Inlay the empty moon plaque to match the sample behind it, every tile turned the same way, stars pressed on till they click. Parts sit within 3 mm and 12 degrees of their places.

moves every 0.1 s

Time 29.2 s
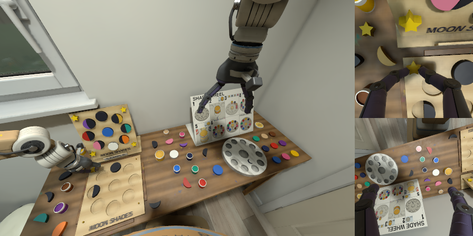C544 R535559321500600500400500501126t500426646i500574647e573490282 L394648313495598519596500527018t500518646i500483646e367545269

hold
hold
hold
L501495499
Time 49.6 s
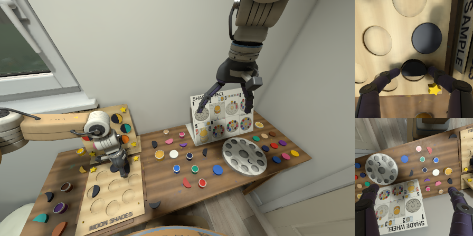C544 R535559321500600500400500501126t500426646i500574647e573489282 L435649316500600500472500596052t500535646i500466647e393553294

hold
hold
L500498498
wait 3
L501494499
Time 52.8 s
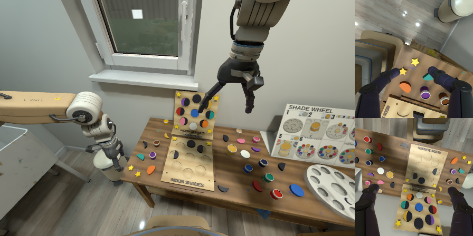C544 R536558321500600500400500501126t500426646i500574647e577489282 L436630316500600500472500596053t500535646i500466647e396537297

B495511515
hold
hold
hold
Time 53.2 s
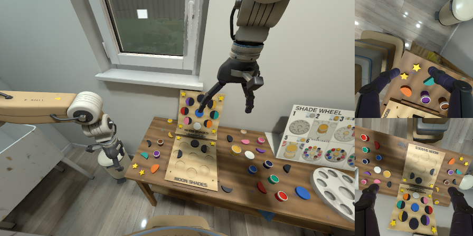C544 R536559321500600500400500501126t500426646i500574647e573490282 L435630315500600500472500596053t500535646i500466647e393537295

hold
hold
hold
hold
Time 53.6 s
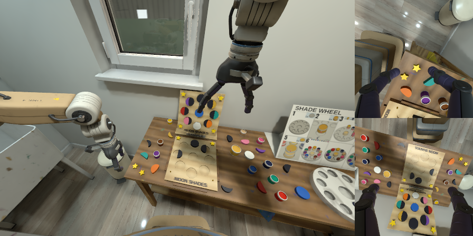C544 R535559321500600500400500501126t500426646i500574647e573489282 L435630315500600500472500596053t500535646i500466647e392537295

R502500498 Lt500498500i500501500
R504503497 L503502500t500488500i500512500
R507508496e509502501 L505507501500499500500
R513516493e517502499 L509515503500498500500t500497499i500505499
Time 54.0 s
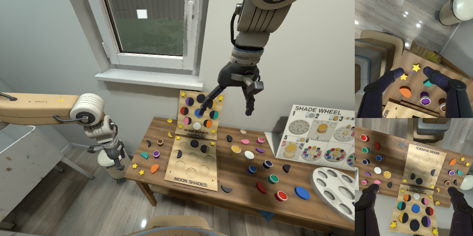C544 R537562320500600500400500501126t500426646i500574647e575490282 L436632316500600500471500596033t500525646i500475647e393538295

R519524490e525505500 L512521505500497500500t500493498i500510498
R524530488 L514523506500497500500t500497499i500502499
R528534486 L514522506501497500500t500494499i500507499
R530534485 L510516504t500502501i500498501
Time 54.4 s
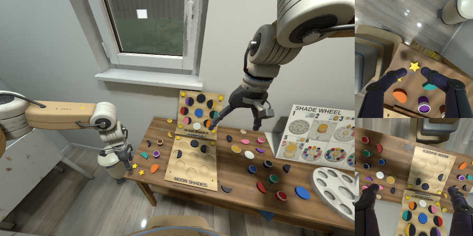C544 R547576315500600500400500501126t500426646i500574647e588494282 L442643319500600500467500594024t500521645i500480645e400545298

R530534484 L505510502t500499500i500503500
R531533484 L501504499t500502501i500498501
R532531484
R534531483 L500499499
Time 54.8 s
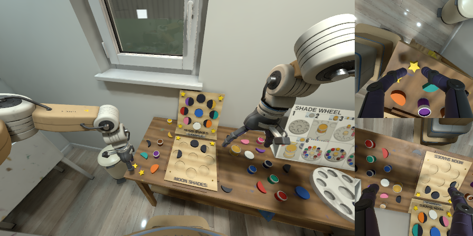C544 R561591309500600500400500501126t500426646i500574647e604503282 L442645319500600500467500594027t500522646i500479646e401547299

R534530482
R532527484e526517490
R528522486
R518515490
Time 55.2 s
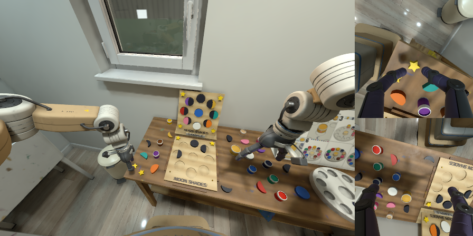C544 R573601303499600500400499501126t500426646i500574647e616511277 L442645319500600500467500594027t500523646i500479646e401547299

R508509494
R503505497
hold
R499498499
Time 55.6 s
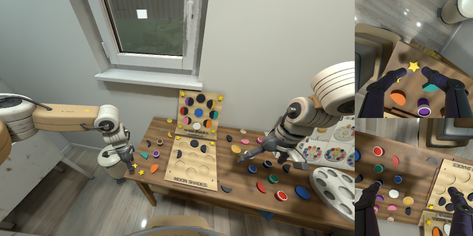C544 R576604302500600500400500501126t500426646i500574647e618513276 L442645319500600500467500594027t500523646i500479646e401547299

hold
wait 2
R499498499 L499499498
R498497498 L498499498
hold
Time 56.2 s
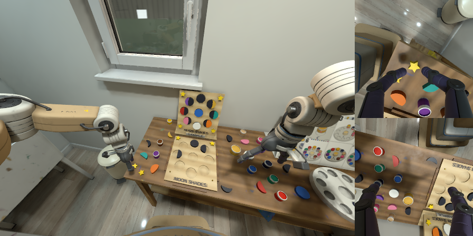C544 R575604302500600500400500501126t500426646i500574647e617513276 L442645319500600500467500594027t500523646i500479646e401547299

hold
R500499499
hold
L500502499
L499511499500499500500
L499516499
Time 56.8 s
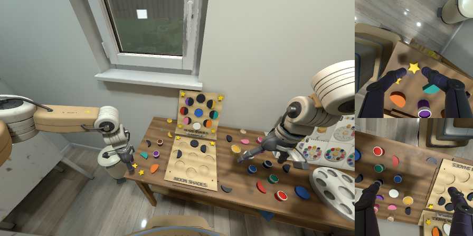C544 R575604302500600500400500501126t500426646i500574647e617513277 L442647319500600500467500594027t500523646i500479646e401549299

L499515498
L500511498t500489500i500510500
Lt500497499i500503499
Lt500497500i500502500
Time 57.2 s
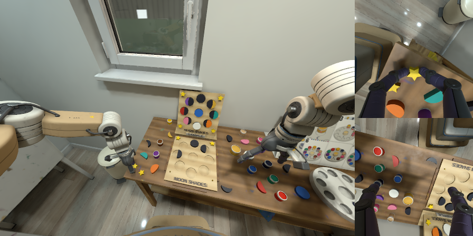C544 R575604302500600500400500501126t500426646i500574647e618513276 L442652319500600500466500594016t500516646i500484646e402552299

Lt500495500i500504500
Lt500496501i500503501
Lt500495500i500504500
Lt500498499i500504499
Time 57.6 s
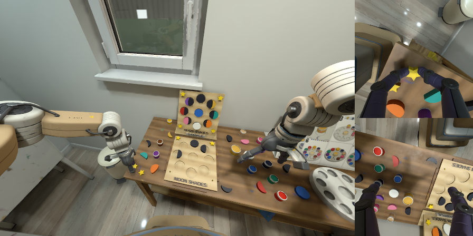C544 R575604302500600500400500501126t500426646i500574647e618513277 L442652319500600500466500594014t500515647i500484647e402552299

Lt500494497i500510496
Lt500490495i500516493
hold
Lt500489496i500516494
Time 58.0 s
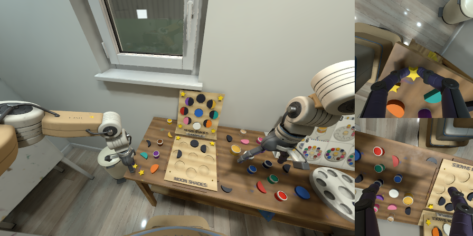C544 R575604302500600500400500501126t500426646i500574647e618513276 L442652319500600500466500594011t500513646i500486646e402552299

hold
hold
Li500516493
L499497499
